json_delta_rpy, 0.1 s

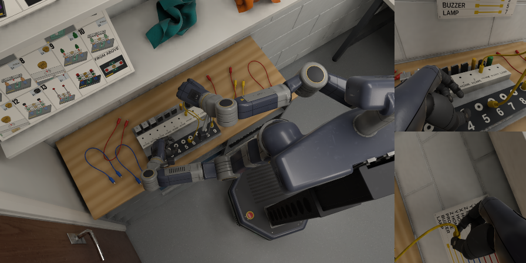R 368 422 401, 51 -6 -86, 59 75 30, 2, tips 15 35 124, 16 58 125, 7 45 63, -10 43 56, -22 41 51. L 295 510 90, 18 -63 -75, -98 -13 -13, 11, tips 15 -29 124, 15 -66 125, 7 -44 74, -10 -40 66, -22 -39 60. Base. Camera -116 538 1444, 31 -10 -95, -30 -96 1

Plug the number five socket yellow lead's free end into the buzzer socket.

{"right": {"grip": 0.00}, "left": {"position": {"x": 0.2, "y": -5.1, "z": -1.0}, "rotation": {"roll": 0.7, "pitch": -3.0, "yaw": -2.9}}}
